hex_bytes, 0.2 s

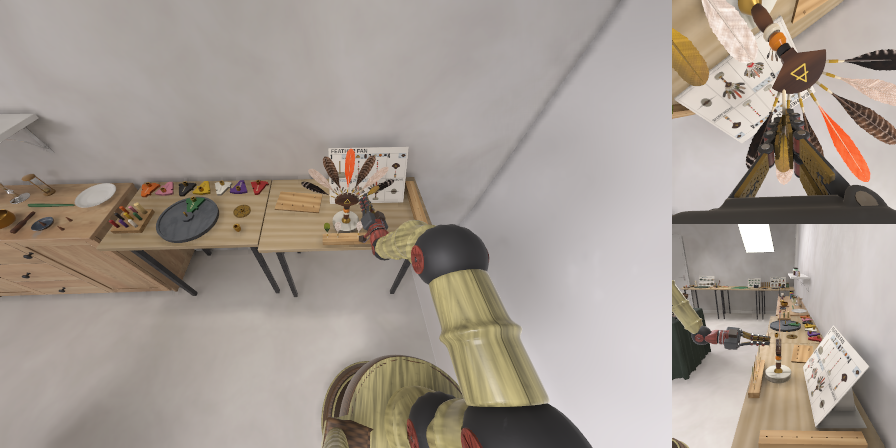R 129 705 683, -14 14 98, -84 -54 -4, 5. Base. Camera 940, 0 79 62, 100 0 0

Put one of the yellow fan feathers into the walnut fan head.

7037A48D37CA813950FFF800800800
